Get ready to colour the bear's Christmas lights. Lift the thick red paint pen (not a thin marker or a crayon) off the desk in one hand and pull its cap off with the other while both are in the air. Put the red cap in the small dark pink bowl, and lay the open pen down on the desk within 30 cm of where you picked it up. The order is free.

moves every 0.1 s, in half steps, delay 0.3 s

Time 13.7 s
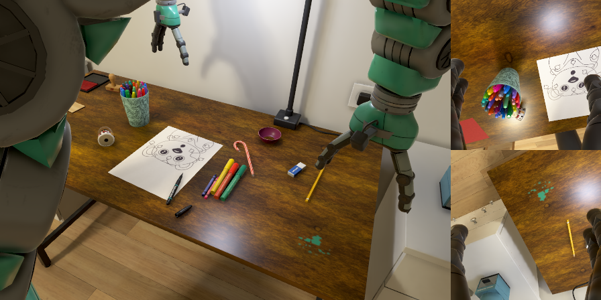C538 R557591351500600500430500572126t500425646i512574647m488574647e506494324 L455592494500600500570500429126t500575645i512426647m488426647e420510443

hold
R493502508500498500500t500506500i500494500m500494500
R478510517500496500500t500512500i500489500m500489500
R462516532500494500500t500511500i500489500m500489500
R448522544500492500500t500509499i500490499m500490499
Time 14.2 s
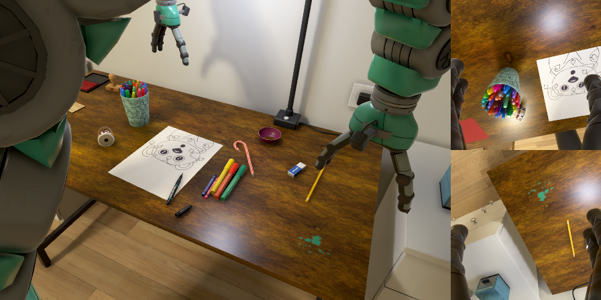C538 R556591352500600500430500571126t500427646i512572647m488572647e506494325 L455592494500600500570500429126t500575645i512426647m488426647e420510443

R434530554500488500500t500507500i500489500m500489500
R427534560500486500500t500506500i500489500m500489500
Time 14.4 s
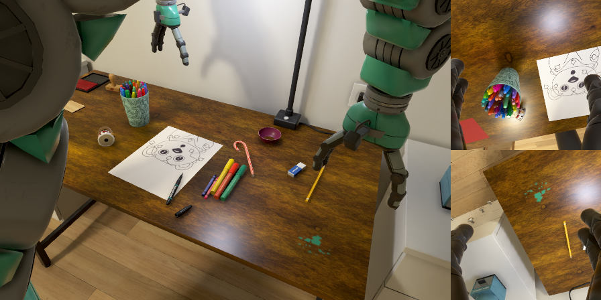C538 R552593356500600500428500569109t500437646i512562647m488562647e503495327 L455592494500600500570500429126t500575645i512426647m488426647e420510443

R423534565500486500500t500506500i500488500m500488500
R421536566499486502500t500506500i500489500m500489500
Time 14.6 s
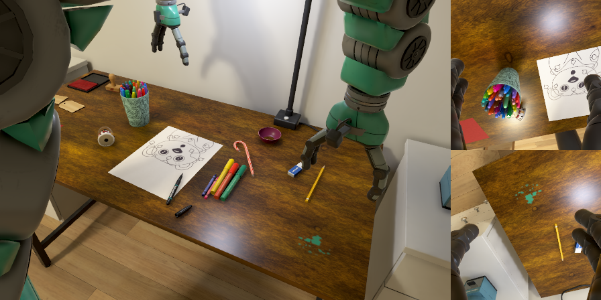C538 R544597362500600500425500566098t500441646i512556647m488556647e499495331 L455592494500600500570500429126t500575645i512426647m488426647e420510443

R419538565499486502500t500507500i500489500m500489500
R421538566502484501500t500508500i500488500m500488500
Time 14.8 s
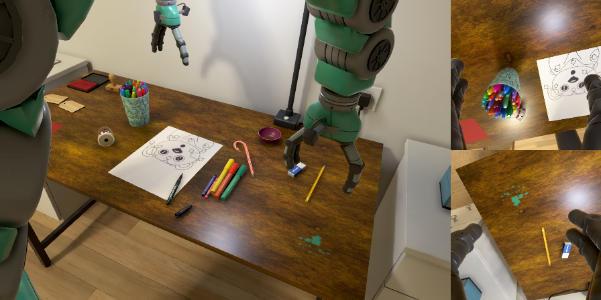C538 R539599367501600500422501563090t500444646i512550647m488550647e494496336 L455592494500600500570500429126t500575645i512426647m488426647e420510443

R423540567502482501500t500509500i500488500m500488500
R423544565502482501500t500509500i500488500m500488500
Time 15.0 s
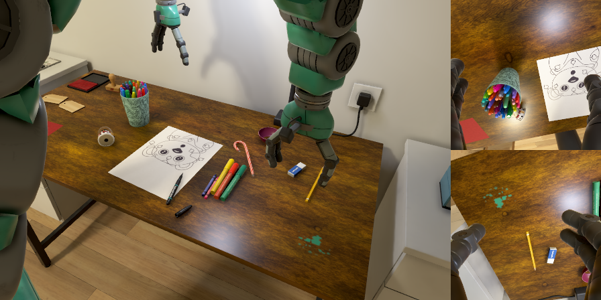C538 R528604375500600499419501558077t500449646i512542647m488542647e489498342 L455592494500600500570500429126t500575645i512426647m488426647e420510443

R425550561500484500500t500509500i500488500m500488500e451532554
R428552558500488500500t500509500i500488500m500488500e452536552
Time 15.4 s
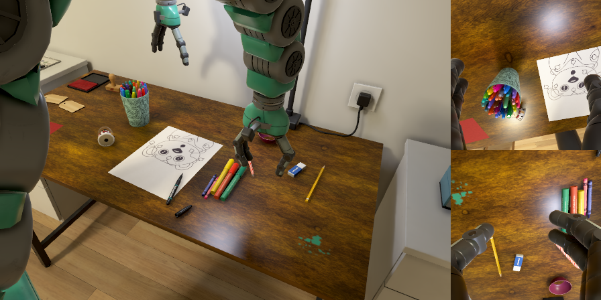C538 R512614388500600499412501548052t500459646i512528647m488528647e479503352 L455592494500600500570500429126t500575645i512426647m488426647e420510443

R453550540502494501500t500512500i500488500m500488500
R461546534502494501500t500513500i500494500m500494500
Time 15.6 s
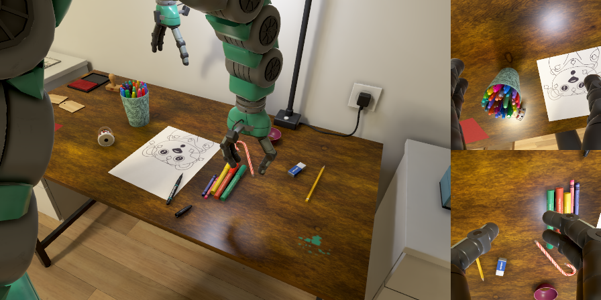C538 R508618393500600499411501546042t500464646i512523647m488522647e474507358 L455592494500600500570500429126t500575645i512426647m488426647e420510443

R468542526t500513499i500496499m500496499
R475534520502496501500t500510499
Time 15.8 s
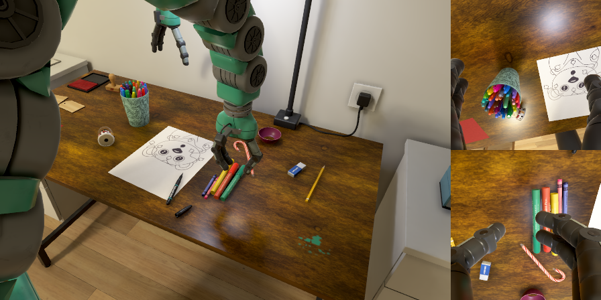C538 R501625398500600500410500543023t500474646i512514647m488514647e471511362 L455592494500600500570500429126t500575645i512426647m488426647e420510443

R484522513t500508497i500492497m500492497
R493510506500498500500t500502500i500499500m500499500
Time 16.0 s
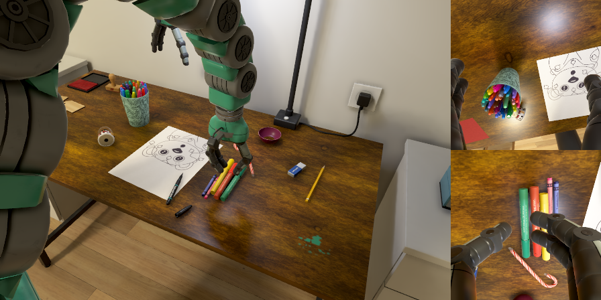C538 R499628400500600500409500542016t500480646i512512647m488512647e470514365 L455592494500600500570500429126t500575645i512426647m488426647e420510443

Rt500502500i500499500m500499500
Rt500511496i500493497m500493497
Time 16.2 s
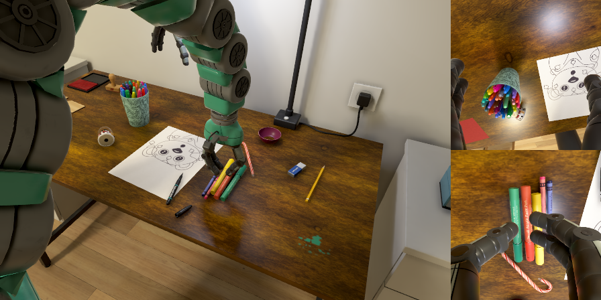C538 R497631401500600500409500541008t500485645i512510646m488510646e469516366 L455592494500600500570500429126t500575645i512426647m488426647e420510443

Rt500501501i500502501m500502501
R502506505t500502500i500499500m500499500
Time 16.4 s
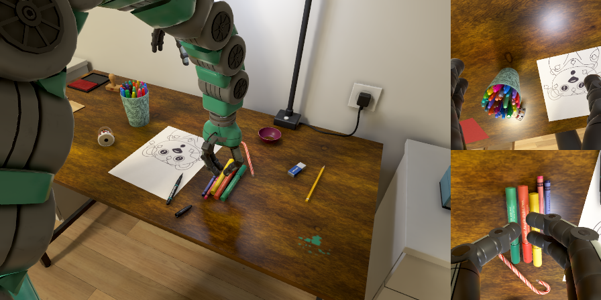C538 R497631402500600500409500540006t500486645i512509646m488509646e469516367 L455592494500600500570500429126t500575645i512426647m488426647e420510443

R508516514t500496503i500505502m500505502
R511526521
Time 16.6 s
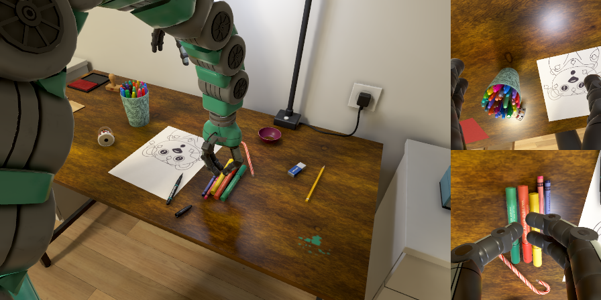C538 R497631402500600500409500540000t500491644i512507645m488507645e469516367 L455592494500600500570500429126t500575645i512426647m488426647e420510443

R513534527
R513536527
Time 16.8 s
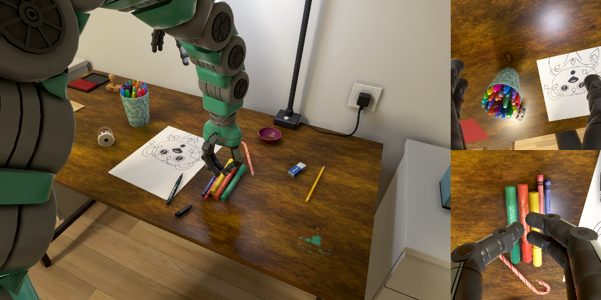C538 R498633404500600500409500540003t500489645i512509646m488509646e470518368 L455592494500600500570500429126t500575645i512426647m488426647e420510443

R511532526
R508528518
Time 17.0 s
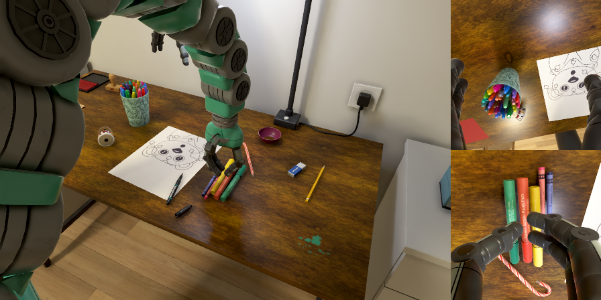C538 R499637406500600499409500541005t500488646i512510646m488510646e472521370 L455592494500600500570500429126t500575645i512426647m488426647e420510443

R505528510
R502524505
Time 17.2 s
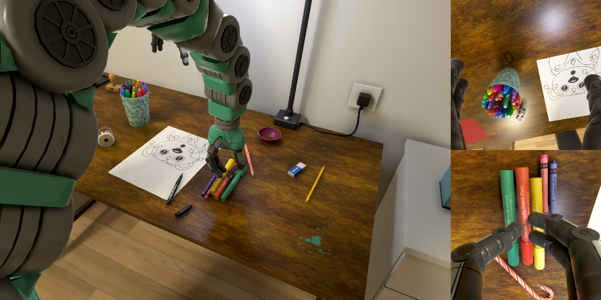C538 R500639408500600499409500540006t500488646i512510646m488510646e474525372 L455592494500600500570500429126t500575645i512426647m488426647e420510443

R501518503
R502514501m500502501
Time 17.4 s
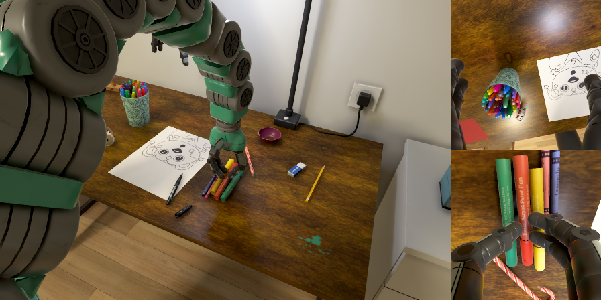C538 R501642410500600500409500540004t500488646i512509646m488509646e475527374 L455592494500600500570500429126t500575645i512426647m488426647e420510443

hold
hold
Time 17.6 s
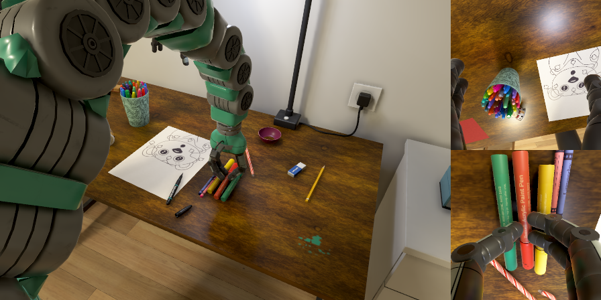C538 R501644410500600500409500540007t500487646i512511646m488511646e476528374 L455592494500600500570500429126t500575645i512426647m488426647e420510443

hold
hold
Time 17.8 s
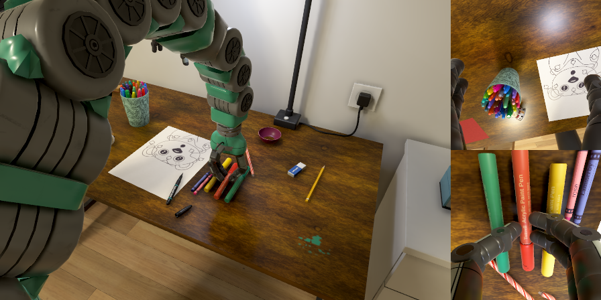C538 R501644410500600500409500540008t500487646i512512647m488512647e476529374 L455592494500600500570500429126t500575645i512426647m488426647e420510443

Rt500502499
hold
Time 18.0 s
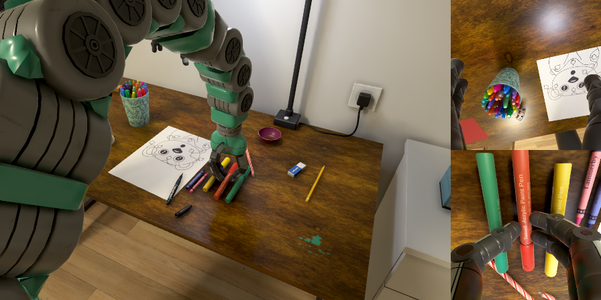C538 R501644410500600500409500540008t500487646i512512647m488512647e476529374 L455592494500600500570500429126t500575645i512426647m488426647e420510443

R499504497t500499499i500503500m500502499
R498504489t500496499i500505500m500504499
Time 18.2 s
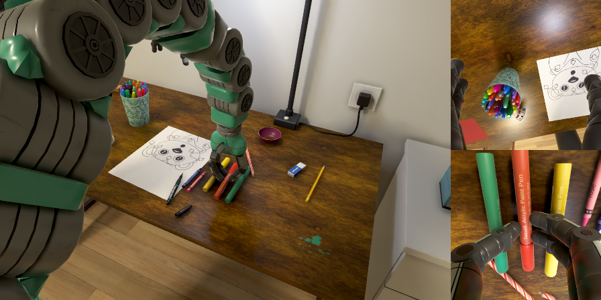C538 R501644410500600500409500540009t500487646i512512647m488513647e476529374 L455592494500600500570500429126t500575645i512426647m488426647e420510443

R495504481i500505500
R494502476t500497500m500503500
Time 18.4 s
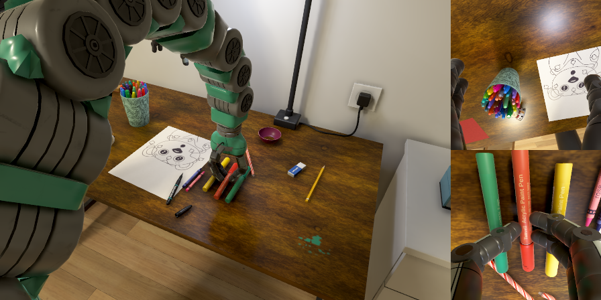C538 R501644410500600500409500540011t500486645i512513647m488514647e476529374 L455592494500600500570500429126t500575645i512426647m488426647e420510443

R493502478i500501500m500501500
R493504478t500500501i500499500
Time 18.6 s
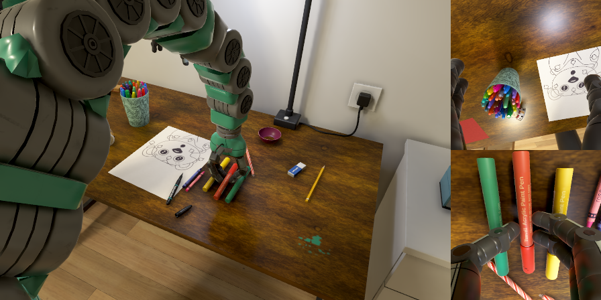C538 R500645407500600500409500541016t500483645i512516647m488516646e475528373 L455592494500600500570500429126t500575645i512426647m488426647e420510443

R492508476
R492510476m500499500
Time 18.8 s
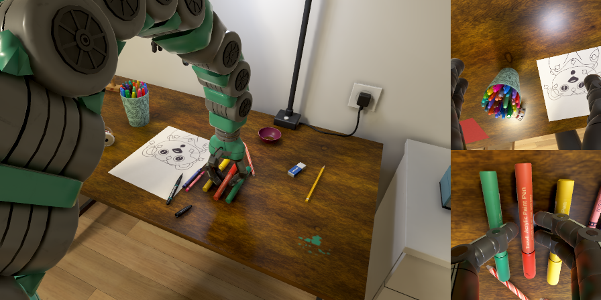C538 R500645405500600500409500540018t500482645i512517647m488517646e475527372 L455592494500600500570500429126t500575645i512426647m488426647e420510443

R492512476
R492516477
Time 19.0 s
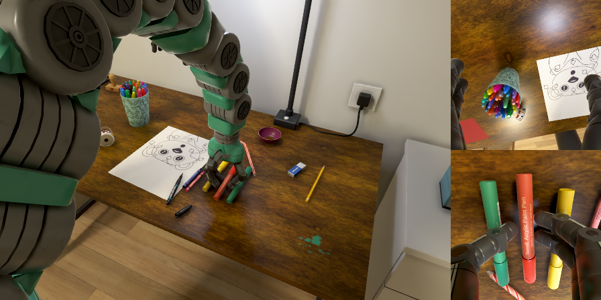C538 R499645403500600500409500540016t500484645i512516646m488517646e474527371 L455592494500600500570500429126t500575645i512426647m488426647e420510443

R493520480
Rt500497501i500502501
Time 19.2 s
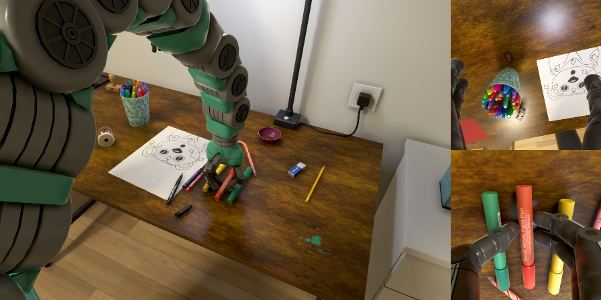C538 R498645401500600500409500540014t500485645i512515646m488516646e474526371 L455592494500600500570500429126t500575645i512426647m488426647e420510443

Rt500496502m500500501
Ri500503502
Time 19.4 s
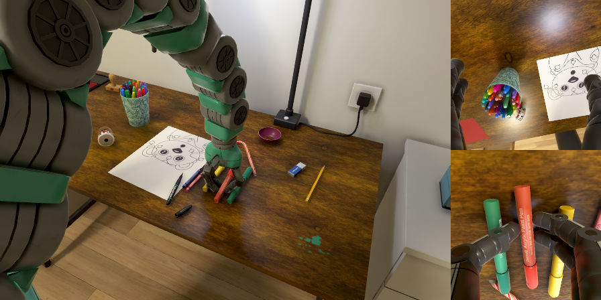C538 R498646400501600501409500540013t500485644i512514646m488516646e473525370 L455592494500600500570500429126t500575645i512426647m488426647e420510443

Rt500495502
R497516492497498501500t500502500i500499500m500497500 L501500496t500497500i500504500m500504500
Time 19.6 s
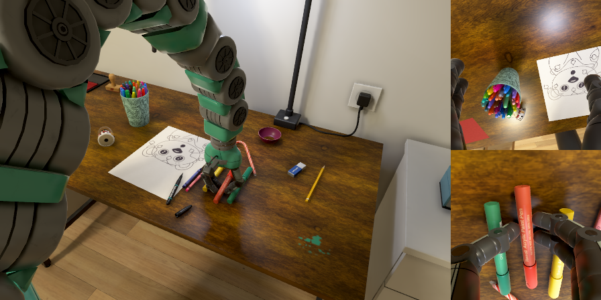C538 R498646400500600501409500540013t500485644i512514645m488515646e473525370 L455592494500600500570500429126t500575645i512426647m488426647e420510443

R498508495497494501500t500515494i500489496m500488496 L509502482497496497500t500491500i500509500m500509500
R500498500497492501500t500527486i500480491m500479491 L517504466496492494500t500488500i500512500m500512500
R501496503t500528483i500478489m500478489 L525504447495490492500t500489500i500511500m500511500
R501496503500498500500t500528483i500477489m500477489 L529504430492488488500t500492500i500511500m500511500
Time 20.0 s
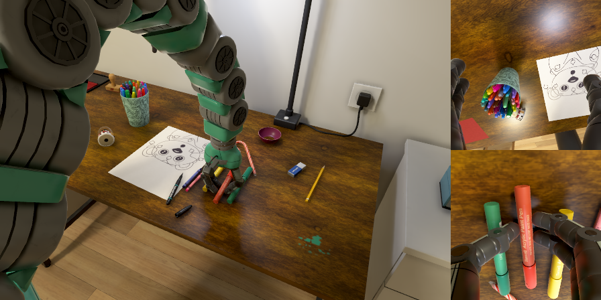C538 R498646399500600500408500539011t500486644i512514645m488514646e473525370 L455592493501600499571499429124t500571646i512431647m488431647e420509443

Rt500527484 L536504419489484485500t500494500i500511500m500511500
R502496501i500476489 L541508411489482483500t500495500i500511500m500511500
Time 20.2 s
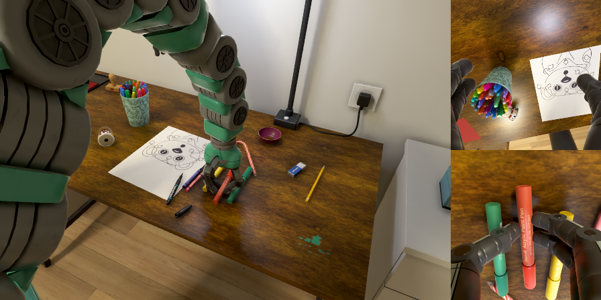C538 R498645399500600499407500537009t500488644i512513645m488514645e473525370 L459593486505600497574495433105t500562646i512440647m488440647e420508440

R500484500 L544508408489482483500t500494500i500511500m500511500
R499468502 L546506404488482482500t500493500i500511500m500511500
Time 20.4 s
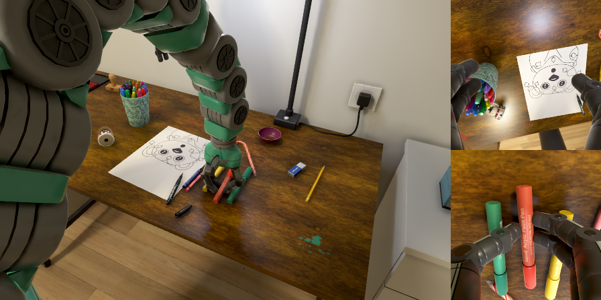C538 R498645400500600500407500537008t500488643i512513645m488514645e473525370 L463594477510599494577488438095t500558646i512447647m488447647e418505436

R499450504 L543508405488482482500t500492500i500511500m500511500
R496436505e481460484 L543506405488482482500t500491500i500512500m500512500
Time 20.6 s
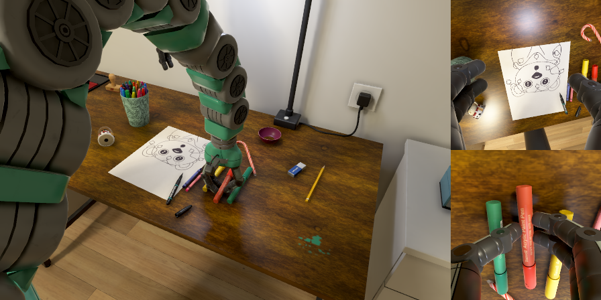C538 R498644399500600500407500537008t500488644i512513645m488513645e473524370 L466594470515599492579483442087t500556646i512451647m488451647e417502431

R489428513502500505500e486456482 L543508405488482482500t500491500i500512500m500512500
R483428521504500512500e501458481 L544510408488482482500t500491500i500512500m500512500
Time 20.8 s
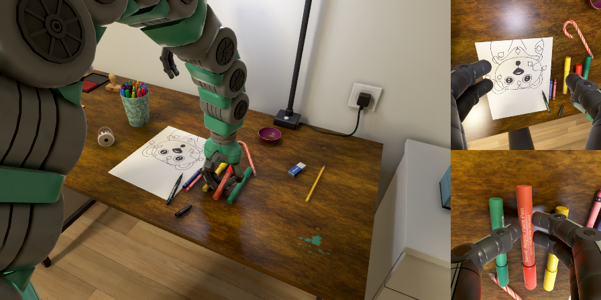C538 R498639400500600500407500537008t500488644i512513645m488513645e472521368 L471595460522597490582476448076t500551646i512458647m488458647e416500426

R480436529506500517500 L542516413486482482500t500492500i500511500m500511500
R476450529507500522500 L540524425488482482500t500490500i500506500m500506500
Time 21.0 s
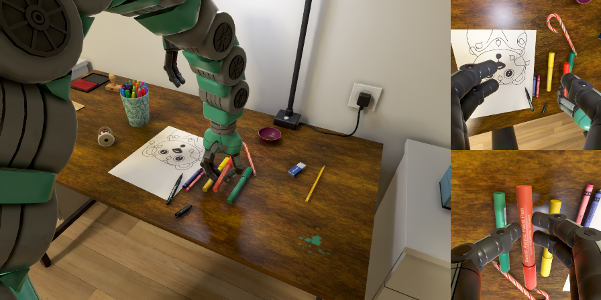C538 R496632401499600501407499537008t500488644i512513645m488513645e470516366 L476596450529595487583469454064t500546646i512465647m488465647e415498422

R476464529507500522500 L543540439t500488500i500505500m500505500
R478470528505500519500 L540554453497496497500t500488500
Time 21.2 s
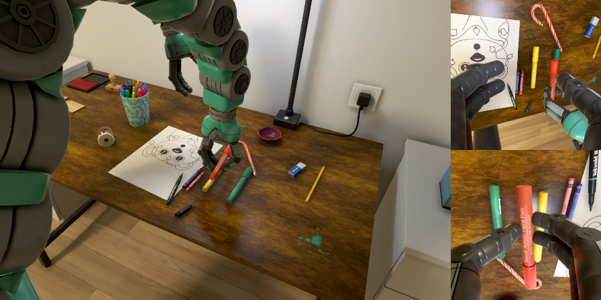C538 R494625404493600503407493536008t500488644i512513646m488513645e471512364 L480597441535592485584462461052t500541646i512472647m488472647e414498419

R482478523504500517500 L538558470t500496499i500505499m500505499
R485484516504500512500 L529556481t500486496i500512497m500512497
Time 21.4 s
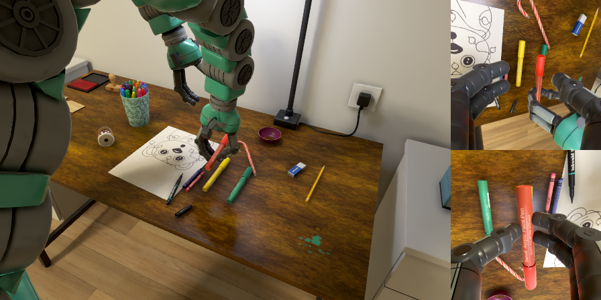C538 R491621407486599505408485536008t500488643i512513646m488513645e474510363 L485601434540590485584457467042t500534646i512475647m488475647e415500417

R493492508503500508500 L523550490t500497499i500501499m500501499
L518542492t500498501i500496501m500496501
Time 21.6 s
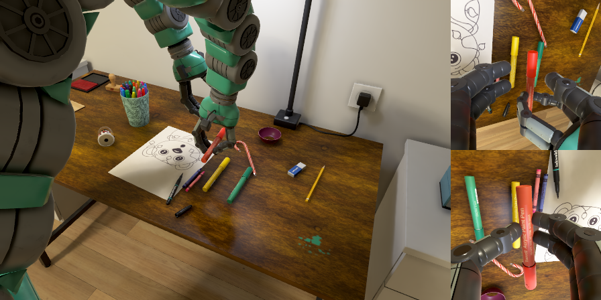C538 R489618410480598507409479536008t500488643i512513646m488513645e477510363 L489607431540590484584457467034t500528646i512477647m488477647e419504416

L514532492
R500500500 L510522495t500501501
